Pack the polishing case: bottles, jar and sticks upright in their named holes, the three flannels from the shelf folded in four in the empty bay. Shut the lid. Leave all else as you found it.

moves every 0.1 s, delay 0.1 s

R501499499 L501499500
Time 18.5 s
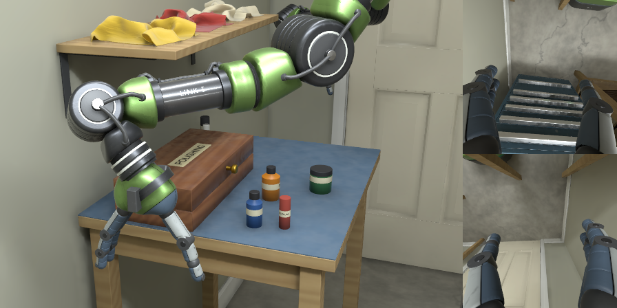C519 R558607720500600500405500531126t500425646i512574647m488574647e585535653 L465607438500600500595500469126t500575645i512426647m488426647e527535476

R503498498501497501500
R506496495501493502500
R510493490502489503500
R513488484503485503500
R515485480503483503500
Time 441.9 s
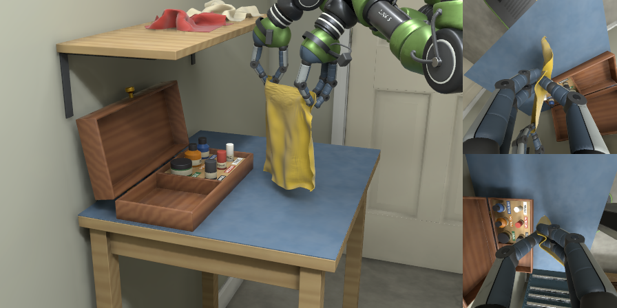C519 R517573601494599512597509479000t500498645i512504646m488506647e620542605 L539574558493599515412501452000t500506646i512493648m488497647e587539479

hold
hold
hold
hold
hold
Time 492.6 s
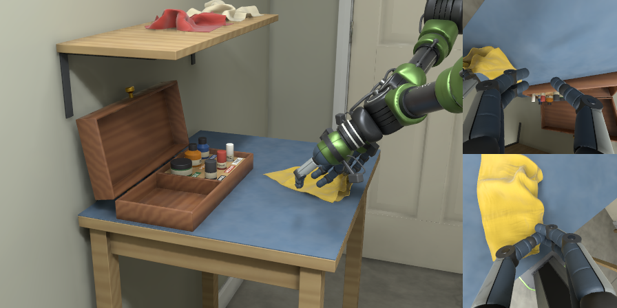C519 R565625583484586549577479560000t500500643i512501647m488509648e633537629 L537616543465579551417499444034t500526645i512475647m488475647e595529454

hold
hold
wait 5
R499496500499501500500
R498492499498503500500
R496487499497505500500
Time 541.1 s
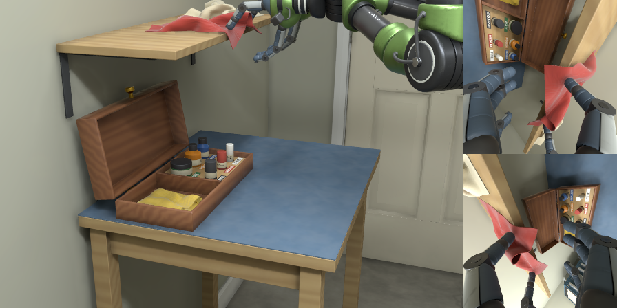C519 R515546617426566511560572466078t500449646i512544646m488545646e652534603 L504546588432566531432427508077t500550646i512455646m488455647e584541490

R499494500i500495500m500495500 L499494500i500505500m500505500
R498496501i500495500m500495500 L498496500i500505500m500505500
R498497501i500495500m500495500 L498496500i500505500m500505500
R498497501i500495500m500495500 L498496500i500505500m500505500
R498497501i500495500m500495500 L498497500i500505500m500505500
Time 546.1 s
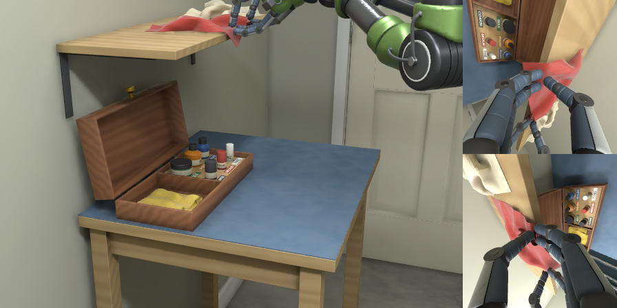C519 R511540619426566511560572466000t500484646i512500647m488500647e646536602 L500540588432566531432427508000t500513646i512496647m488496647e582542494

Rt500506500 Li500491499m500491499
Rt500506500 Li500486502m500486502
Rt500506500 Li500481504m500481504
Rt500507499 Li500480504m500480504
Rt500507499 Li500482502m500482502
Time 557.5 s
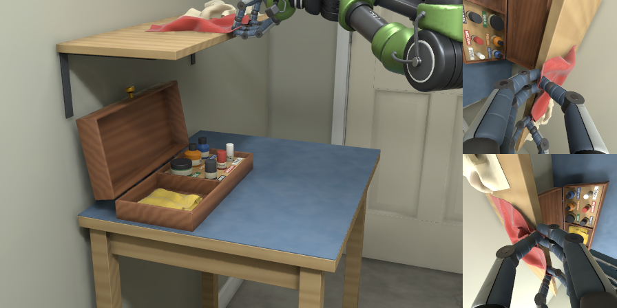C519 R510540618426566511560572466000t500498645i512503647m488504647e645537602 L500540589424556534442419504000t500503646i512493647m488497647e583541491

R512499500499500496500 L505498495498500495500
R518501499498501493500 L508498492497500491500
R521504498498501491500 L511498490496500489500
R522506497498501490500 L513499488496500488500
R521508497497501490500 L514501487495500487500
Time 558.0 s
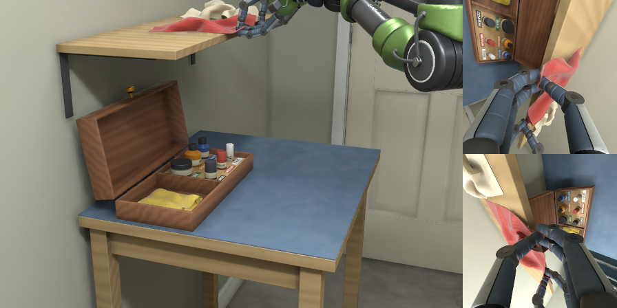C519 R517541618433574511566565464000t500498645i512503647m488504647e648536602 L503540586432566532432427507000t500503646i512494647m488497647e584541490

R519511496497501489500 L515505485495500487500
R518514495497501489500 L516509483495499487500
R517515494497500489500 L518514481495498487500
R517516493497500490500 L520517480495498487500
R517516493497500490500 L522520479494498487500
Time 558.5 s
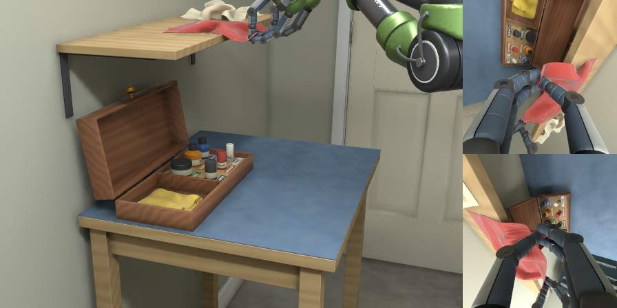C519 R525547616446584508575553461000t500498645i512503647m488504647e651535602 L510545578446580525419442511000t500503646i512494647m488497647e585541488

R518517493498501490500 L522521478494498487500
R518517493498501489500 L523522478495497488500
R518518492498500489500 L524522478495497488500
R518519492498500489500 L525522479496497488500
R519520491498500489500 L526523480496496487500
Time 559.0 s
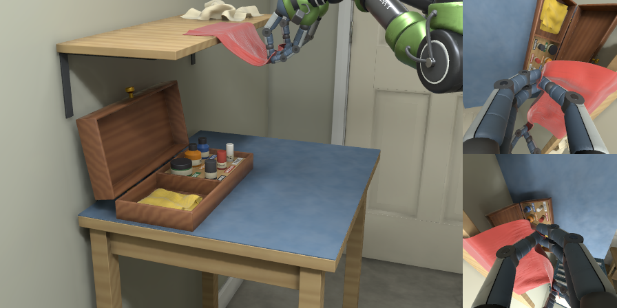C519 R533555613459591505582539459000t500498645i512503647m488504647e653534604 L521554569461590517410459511000t500503646i512494647m488497647e587540481

R520520490498500489500 L528523482497496487500
R520520489498499489500 L528523482497496488500
R520521490499499489500 L528523483497496488500
R520521490499499489500 L528523483497496488500
R517520490499499489500 L526522484498494488500
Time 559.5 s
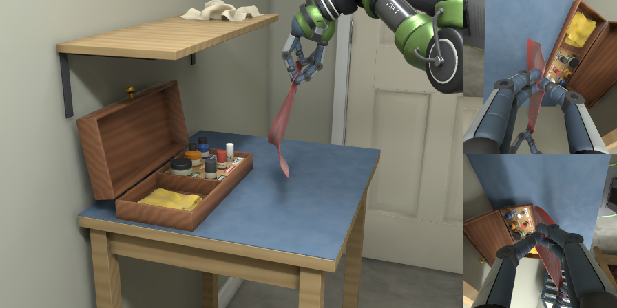C519 R541564609475597503588524459000t500498645i512503647m488504647e655533607 L533565562477597512403476507000t500503646i512495647m488497647e588538475

R512519491500498490500 L522520486498493489500
R500516492501497490500 L514516490499491491500
R488513495501496491500 L507511494500489492500
R477509497502496493500 L500507497500488494500i500523488
R470505500502495495500 L495503500501487495500
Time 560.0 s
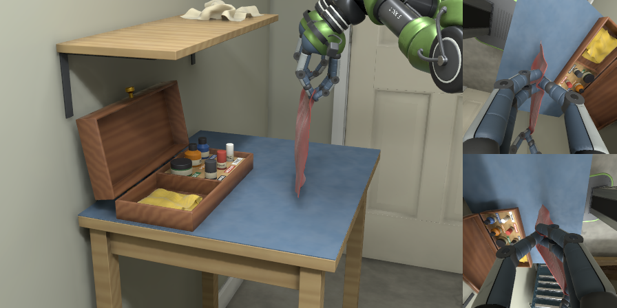C519 R541571606488599503592512463000t500498645i512503647m488504647e648536607 L540571558489599509401489494000t500503646i512495647m488497647e588538474

R467502501502495496500 L493502502501487495500
R467500501502495496500 L493501502501486496500
R467500501503495497500 L493501502501486496500
R468500501503495497500 L493501502501487496500
R470500501503495497500 L494501502501488496500
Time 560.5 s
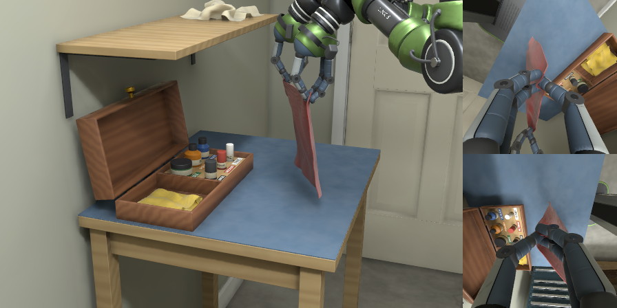C519 R527572606494600506595507471000t500498645i512503647m488504647e630540605 L536572559493599509403496474000t500503646i512495647m488498647e587540481

R472500501502496497500 L495500501501489497500
R477500501502497498500 L496500501501491497500
R482499501502497499500 L497500500501493498500
R489499501 L499500499500495499500
hold
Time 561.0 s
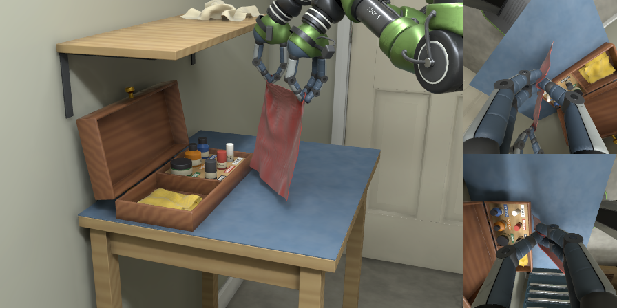C519 R518573606497600508597504476000t500498645i512502647m488504647e619542604 L534573560496599510408500462000t500503646i512495647m488498647e586541485

hold
hold
hold
R499499502
hold
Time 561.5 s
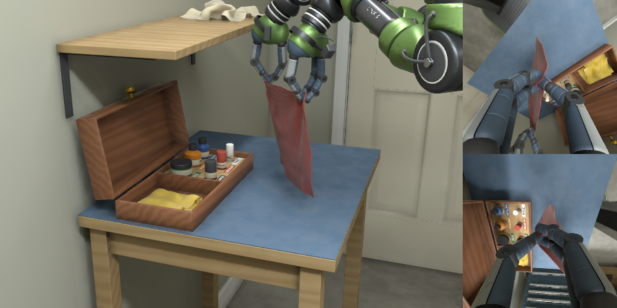C519 R518573606497600508597504476000t500498645i512502647m488504647e619542604 L534573560496599510408500461000t500503646i512495647m488498647e586541485

hold
hold
hold
hold
hold
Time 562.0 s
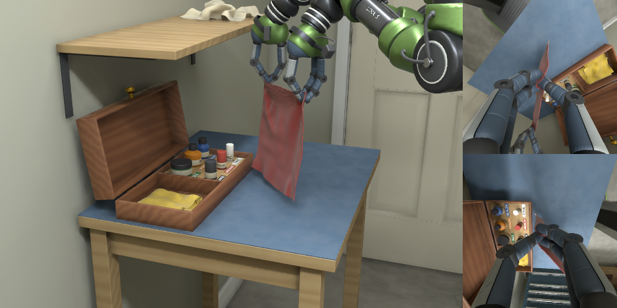C519 R518573606498600508597504476000t500498645i512502647m488504647e619542604 L534573560496599510408500461000t500503646i512495647m488498647e586541485

hold
hold
hold
hold
hold
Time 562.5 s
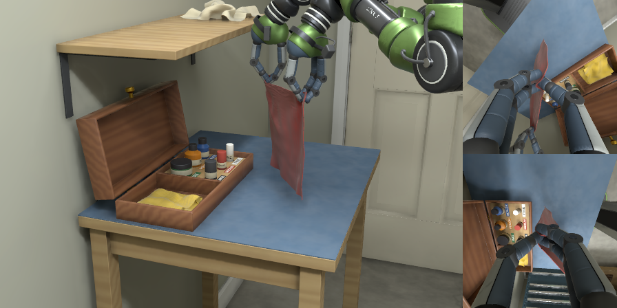C519 R518573606498600508597504476000t500498645i512502647m488504647e619542604 L534573560496599510408500461000t500503646i512495647m488498647e586541485

hold
hold
hold
hold
hold
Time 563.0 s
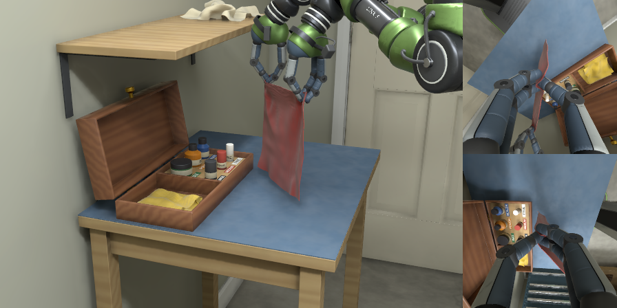C519 R518573606498600508597504476000t500498645i512502647m488504647e619542604 L534573560496599510408500461000t500503646i512495647m488498647e586541485

hold
R504505502 L505506500
R508511502 L508512502
R514516504501501501500 L514517505501500500500
R520519506502501501500 L520519507
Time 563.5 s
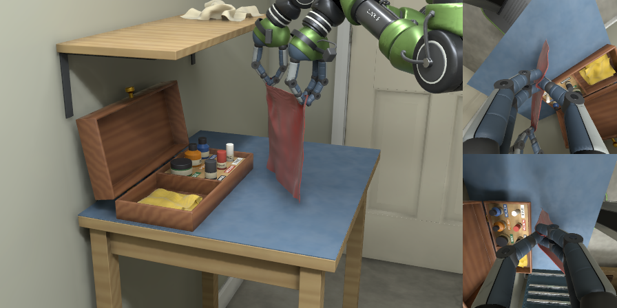C519 R520576606497600508597504476000t500498645i512502647m488504647e622542604 L536576561496599510408500461000t500503646i512495647m488498647e586541485

R524519507503501501500 L524520508502500501500
R526519508503501502500 L526520508503500501500
R526518509503502502500 L527519508503500501500
R526519509503502502500 L527519508503501501500
R526519509503502501500 L527520508503501501500
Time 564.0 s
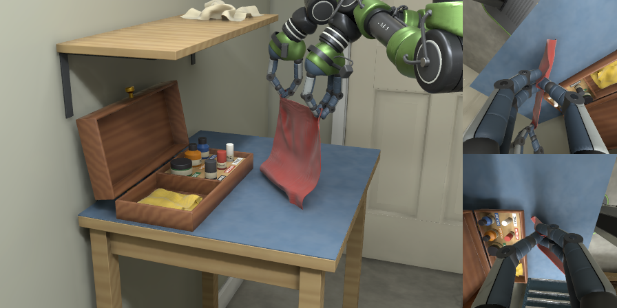C519 R530584609496599512596507475000t500498645i512502647m488504647e635540605 L546584565494599513408500461000t500503646i512495647m488498647e584540481

R525521508503501501500 L526521507503501500500
R524521508502501501500 L525522507503500500500
R523522508502502501500 L524522507503500500500
R523523508502502501500 L524523507
R523523508502502501500 L524523507502500500500
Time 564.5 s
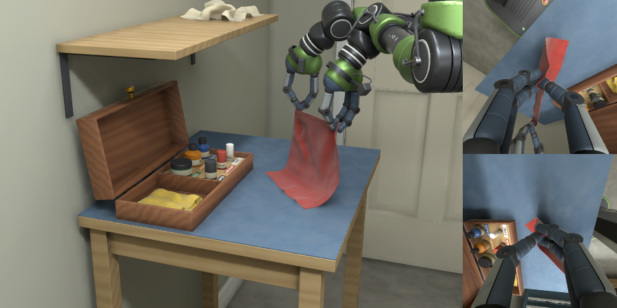C519 R540594613495599515596509473000t500498645i512502647m488504647e646536606 L556594569493598517408501461000t500503646i512495647m488498647e581540480

R523523508502502501500 L524523507502500501500
R523523508 L524523507502500501500
R523523508502502501500 L525523507502500501500
R523522508 L525522507503501500500
R524521509502502501500 L526521507503501500500
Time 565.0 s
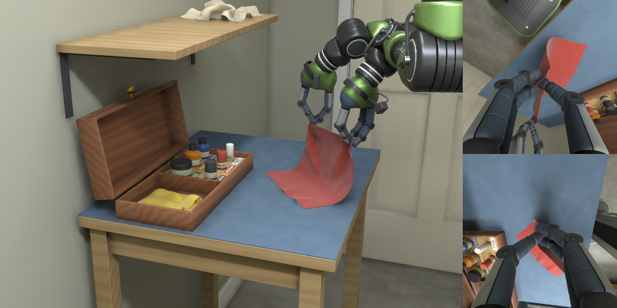C519 R550604617494598517595511471000t500498645i512502647m488504647e655533605 L566604572492598520408500461000t500503646i512495647m488498647e579540483

R525519509502502501500 L526519507
R525516509502503501500 L526517507502500500500
R523514508 L524514506503500500500
R519511507501502501500 L521511505
R515508506501502501500 L517509504502500500500
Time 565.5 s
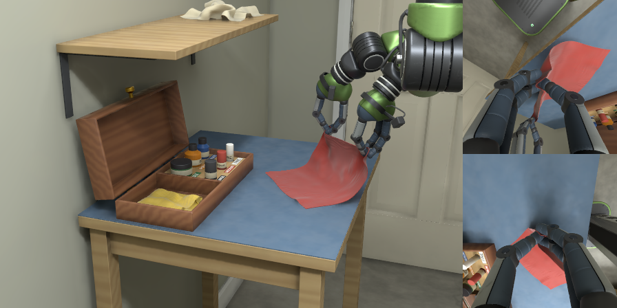C519 R560611620494598519594512468000t500498645i512502647m488504647e662529603 L576611576491597524408501461000t500503646i512495647m488498647e578541487

R509505503 L511505502
hold
hold
hold
hold
hold
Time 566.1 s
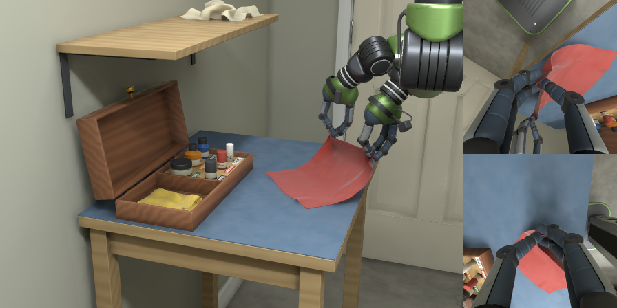C519 R563612621493598519594513467000t500498645i512502647m488504647e663528602 L579612577491597524408501461000t500503646i512495647m488498647e578541489

R499499501
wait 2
R494499499501499500500 L496500497
R490499497501497500500 L492500495
R484500494501495499500 L486500493
R481500492501494499500 L483500491
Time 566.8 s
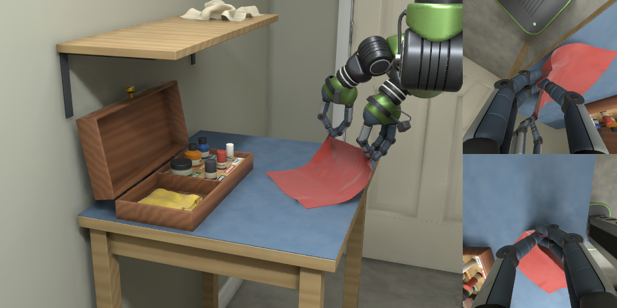C519 R561612620493598519594513469000t500498645i512502647m488504647e662529603 L577612576491597524408501461000t500503646i512495647m488498647e578541487

R478501491501494499500 L481501490
R478502491501494498500 L480503490
R478504491501494498500 L480504490501501499500
R478505492501494497500 L481505490
R479507492501495497500 L481506490501501499500
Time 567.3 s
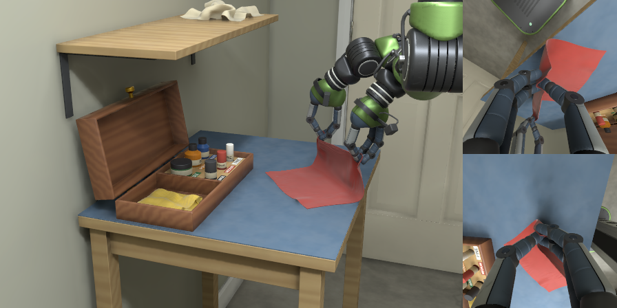C519 R553613617494598520597511478000t500498645i512502647m488504647e654533606 L569613573492597525408502461000t500503646i512495647m488498647e578540482

R479507492502495497500 L482508490501501498500
R480509491502495497500 L482509491502501498500
R480509492502495497500 L482510491502501498500
R481510492502496496500 L483511491502500498500
R481511492502496496500 L483512491502500497500
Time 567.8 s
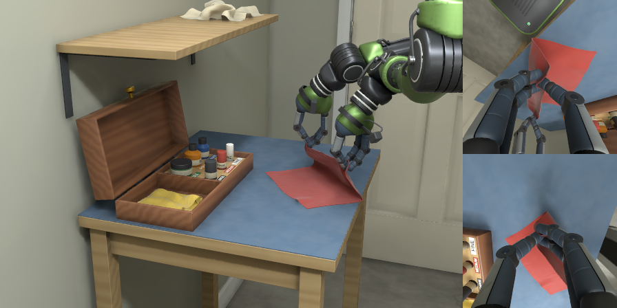C519 R544617613497598522599506486000t500498645i512502647m488504647e644537607 L561617569495596527408506462000t500503646i512495647m488498647e581539477

R481512492502496496500 L484512491502501497500
R481512492502495495500 L483512491502501497500
R481512493502495495500 L484513491502501497500
R481512493502495495500 L484513492502501496500
R482513494502495495500 L485514492502501496500
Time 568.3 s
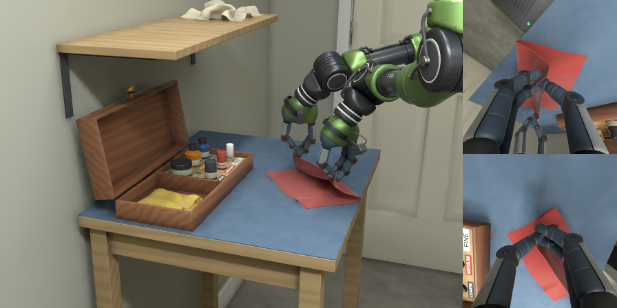C519 R537622610502597525600499492000t500498645i512502646m488504647e632540606 L553622566500596529408511463000t500503646i512495647m488498647e585539476

R482514494503495494500 L485514493502501496500
R482514494503495494500 L485514492502501495500
R482513494502495493500 L485514493502501495500
R483512494502495493500 L485513493502502495500
R484511495502496493500 L487512493503502495500
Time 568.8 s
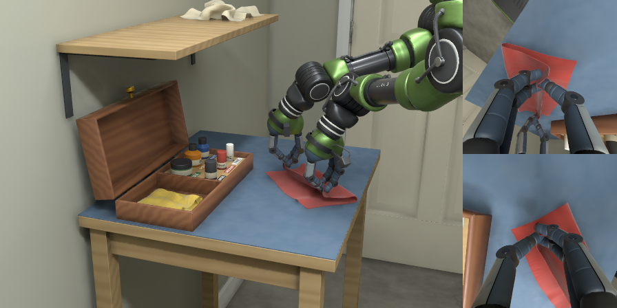C519 R529629607509595528600490499000t500498645i512502646m488504647e619542604 L547628563508594532408519465000t500503646i512495647m488498647e589539478

R487509496502496494500 L489510494502501495500
R489506497501497495500 L491507495502501496500
R493503498501498497500
hold
hold
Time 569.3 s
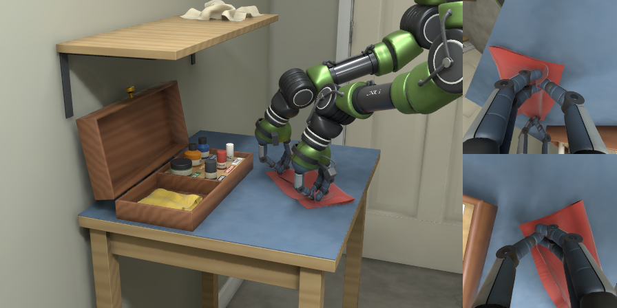C519 R525632606515594531598483504000t500498645i512502646m488504647e611542603 L542632561514593534409526467000t500503646i512495647m488498647e591539481

R501500500
hold
L501500499
Rt500523484i500483489m500481489 Lt500475483i500520489m500519489
Rt500508493i500496495m500494495 Lt500491492i500507495m500505495
Rt500489499i500512499m500510499 Lt500509498i500492499m500489499
Rt500482501i500516501m500515501 Lt500516500i500486500m500485500
Rt500480502i500518502m500517502 Lt500517501i500484501m500483501
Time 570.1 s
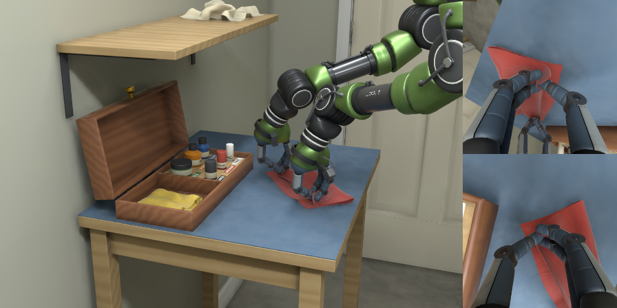C519 R525632606516594531598482504000t500494643i512507645m488507645e611542603 L542632561514593534409526467000t500508644i512492645m488492645e591539481

Rt500488501i500511501m500511501 Lt500511501i500490501m500490501
Rt500496500i500504500m500503500 Lt500503501i500497501m500496501
Rt500501500
Ri500499500 Lt500499500i500501500
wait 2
R498498499 L498498499
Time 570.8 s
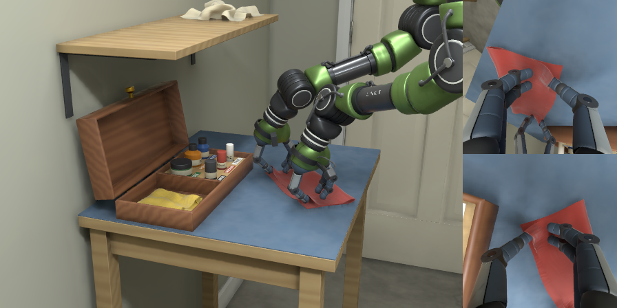C519 R525632606516594531598482504022t500480645i512519646m488519646e611542603 L542632561514593534409526467022t500520645i512481647m488481647e591539481

R495497498 L494497497
R491496497 L489496496
R489495496499500501500 L486495495
R488494495498501502500 L484494494500500501500
R489493495497502503500 L484495494499500502500
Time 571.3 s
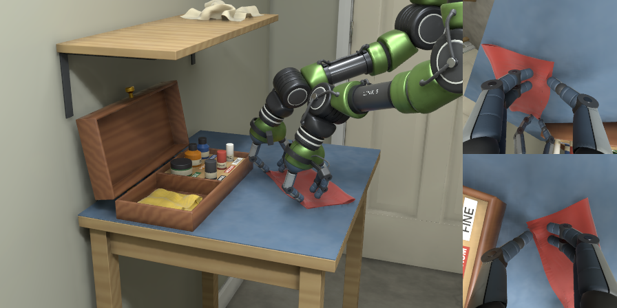C519 R521630604515594530599483504022t500480645i512519646m488519646e608542602 L537630559514593534409526467022t500520645i512481647m488481647e592540482

R491490496495503503500 L484495494499500503500
R493488497494503504500 L484495494499500504500
R497486497494503503500 L487492493500499504500
R501486498494503503500 L490489493500498504500
R503485498493503502500 L494485494501497504500
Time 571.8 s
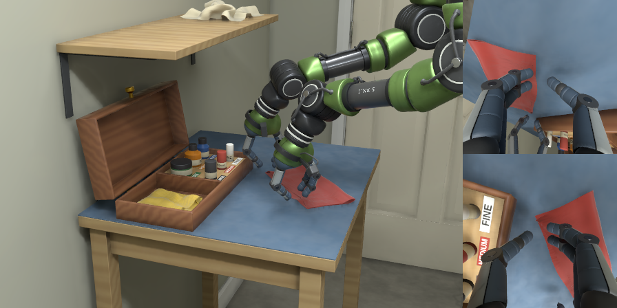C519 R518626603512597522599488500022t500480645i512519646m488519646e610542603 L531627556509594534408521466022t500520645i512481647m488481647e594539483

R503484499493503502500 L498483495502497504500
R503484499494503502500 L500482495503497504500
R503484499494503502500 L502482495503497503500
R503485498494503502500 L502482496503497503500
R503487498494503502500 L502484496503497503500
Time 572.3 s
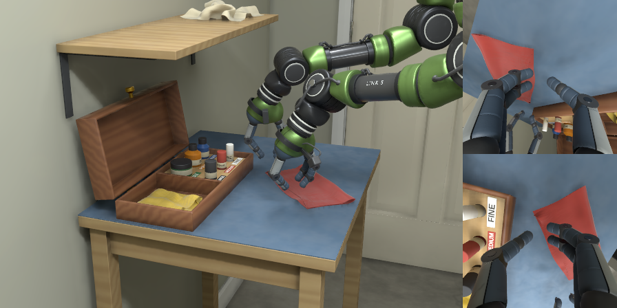C519 R519619602510599512600491497022t500480645i512519646m488519646e614542604 L530620554503593537409518463022t500520645i512481647m488481647e598538478

R503490499496503501500 L502486497502497502500
R502492500497502501500 L502489498502498502500
R501494500
hold
hold
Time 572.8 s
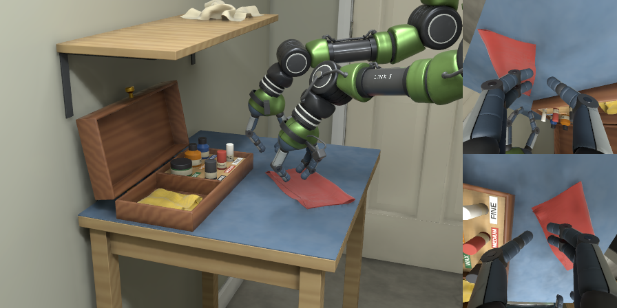C519 R519616601508599507600492495022t500480645i512519646m488519646e616542604 L530616554499592540409516461022t500520645i512481647m488481647e600537475

hold
R508500495501498500500t500496500i500503500m500503500 L501500496502499502500t500504500i500496500m500496500
R515501489502496499500 L501500492505498505500t500506500i500493500m500494500
R523501482503494499500 L502500487508497508500i500494500
R528501477504492499500 L503500483510497510500
R532502475504491498500 L503500481512497511500
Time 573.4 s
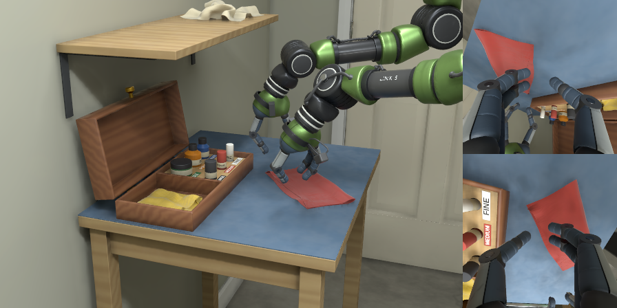C519 R524616598509599510600491499028t500476645i512522646m488522646e622542605 L530616551493589545410513460033t500526645i512475647m488475647e605534471

R532502474505491498500 L502501481512497512500t500501500
R533503474505491498500 L502501482512497512500
R532502474505491498500 L502501483512497512500
R532503475504491498500 L502501484512497511500
R532502475504491498500 L503501485511497510500
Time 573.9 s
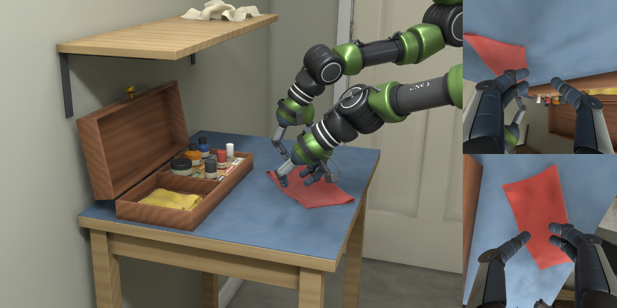C519 R538617586509598519599488512029t500476645i512522646m488522647e629541610 L530616543476577559410505457035t500527645i512475647m488475647e615529467

R532503475504491498500 L503501488509498508500
R532503475505491499500 L503501491507498506500
R532505475506491499500 L501500495504499504500
R531508474507491500500 L501500497
R530511475508491501500
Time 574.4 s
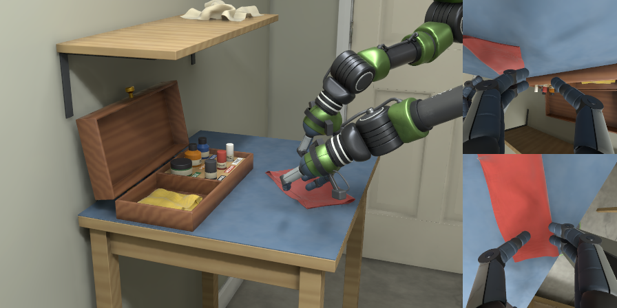C519 R552619576508596528596485525029t500476645i512522646m488522647e630540616 L531616539467567566411500455035t500527645i512475647m488475647e620527468

R529515476509492502500
R524518480508493502500
R519522484506495501500
R511522490503497501500
R506519496
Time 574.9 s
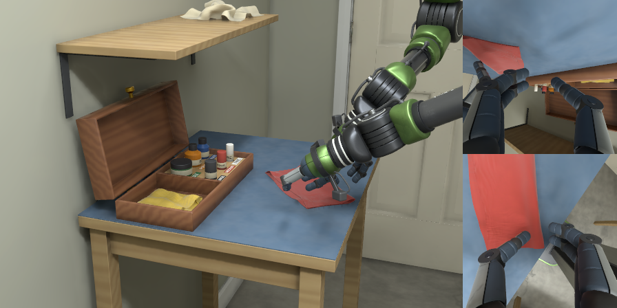C519 R563626567501592540593484533029t500476645i512522646m488522647e623541616 L531616539466567566411500455035t500527645i512475647m488475647e620527468

R502512499
hold
hold
hold
hold
hold
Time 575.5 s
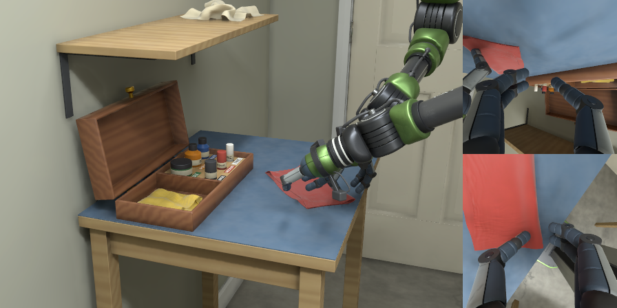C519 R563630566501592540593485534029t500476645i512522646m488522647e623541616 L531616539466567566411500455035t500527645i512475647m488475647e620527468

R500500501 L500500501
L499500501
hold
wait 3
R500503501
R500505501
